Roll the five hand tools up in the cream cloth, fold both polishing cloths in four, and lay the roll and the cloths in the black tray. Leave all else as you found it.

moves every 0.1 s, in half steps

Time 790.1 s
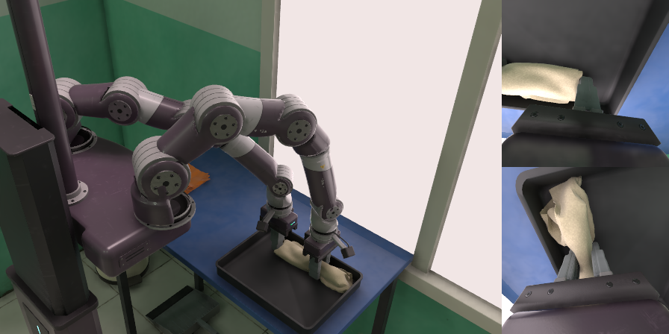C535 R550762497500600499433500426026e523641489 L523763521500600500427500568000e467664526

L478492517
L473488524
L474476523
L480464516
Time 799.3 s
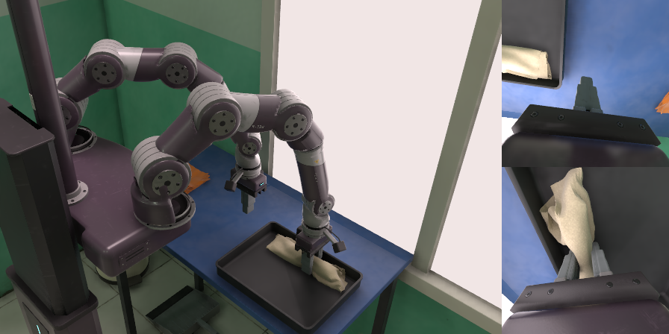C535 R545762502500600499433500426026e521640493 L502746540500600500427500568000e459633538

hold
R497498500500500500490
R497498500500500500490
R497498500500500500490
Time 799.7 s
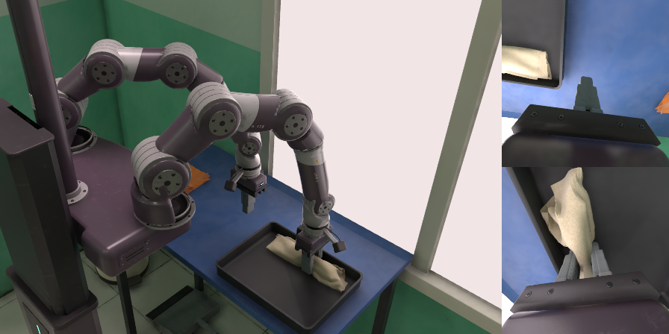C535 R545762502500600499433500426025e521640493 L502746540500600500427500568000e459633538

hold
R497498500500500500516
R497494500
R497488500
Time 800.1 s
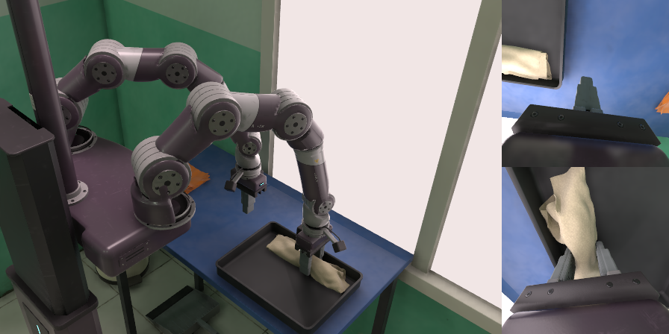C535 R545761502500600499433499426041e521640493 L502746540500600500427500568000e459633538

R498476501
R497468500
R497466500
R497466500
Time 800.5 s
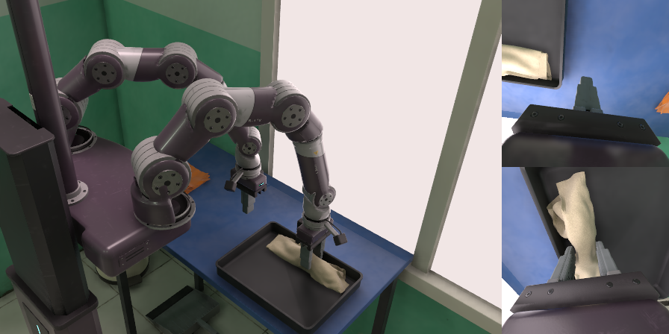C535 R545755502500600499433500426041e520634492 L502746540500600500427500568000e459633538

R497466500
R499466498
R500468497
R502468493
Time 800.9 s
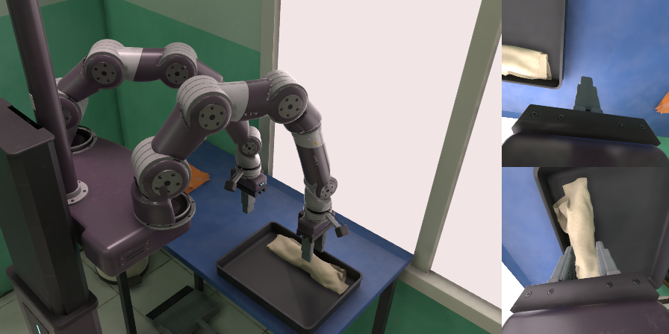C535 R546748501500600499433500426041e518629491 L502746540500600500427500568000e459633538

R503468490
R503470490
R503470490
R503470490
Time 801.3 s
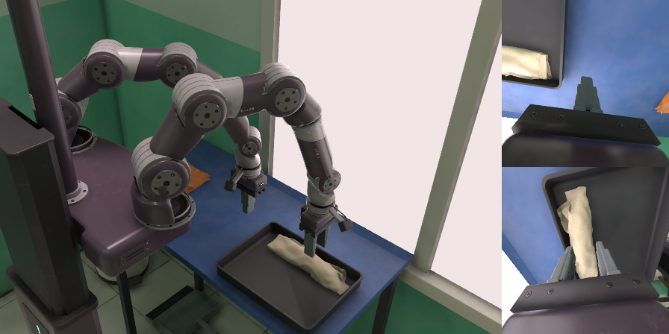C535 R547742499500600499433500426041e516623489 L502746540500600500427500568000e459633538

R505470491
R504474492
R499482493
R498490497
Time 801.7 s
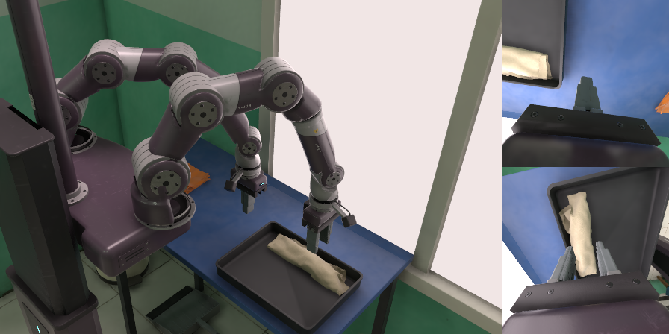C535 R548737497500600499433500426041e515620487 L502746540500600500427500568000e459633538

hold
hold
hold
R500496497500500500503 L489498511
R504494492500502500508 L477498523499500498510
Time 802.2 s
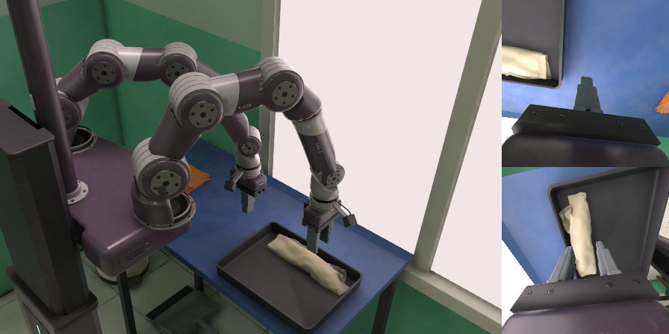C535 R548737497500600499433499426044e515619487 L502746541500600500427500568000e459633538

R506490488499504498500 L461496541499498498508
R509486485499504498505 L446496558499498498504
R512486483500504500500 L441496567
R515486480502506499506 L437498569499498498505
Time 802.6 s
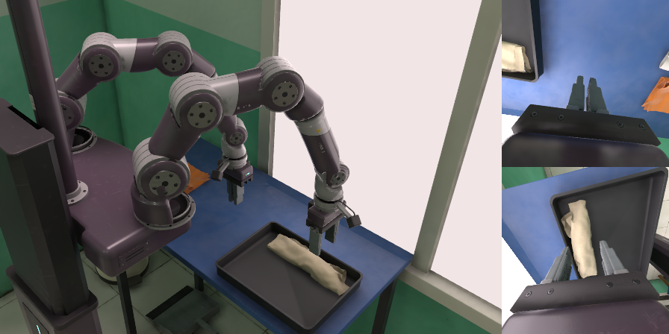C535 R550735494500600499431499428054e515618485 L492746552502600498426502567011e455629547

R514486479500506500500 L436498571499498498500
R514486479500506500505 L436496571499498498505
R512486480 L436496571499498498500
R512486480500504500506 L436496571499498498504
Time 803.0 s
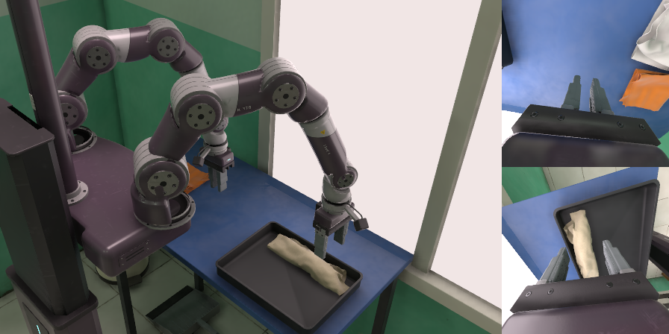C535 R554733490500600500428500431065e516617481 L478745568504600496425505566021e448625558

R514486479500506500500 L434496572499498498500
R515486480499506498505 L436498571499498498505
R512486480499506498500 L436498571
R512486480500506500506 L434498572499498498504
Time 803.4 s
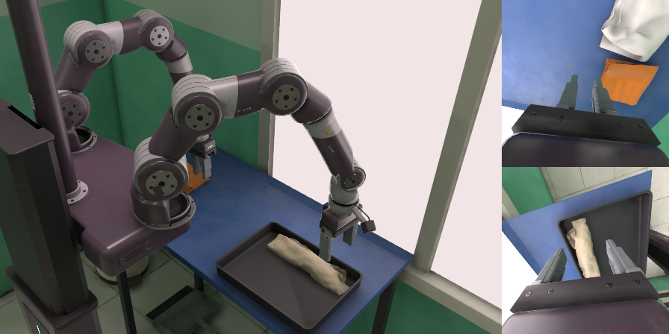C535 R557730485500600499425500434076e517617478 L465745583505600495425508565030e439624570

R515486480500504500500 L433502570
R515486480500504500506 L436508571500498497500
R512486480500506500500 L436516568499498498500
R512486480500506500505 L438524566498498497500
